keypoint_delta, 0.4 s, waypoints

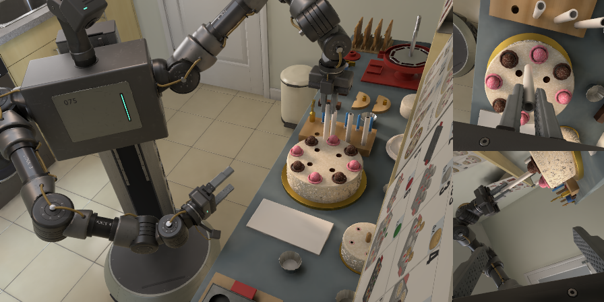R -77 797 773, 74 -18 65, -8 93 35, 110. L 224 690 929, 0 100 1, 89 0 -46, 15. Base. Camera 1758, -7 66 75, 99 10 0

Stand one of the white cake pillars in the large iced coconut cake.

R500500500 L501512395486500505513501491 B500500500
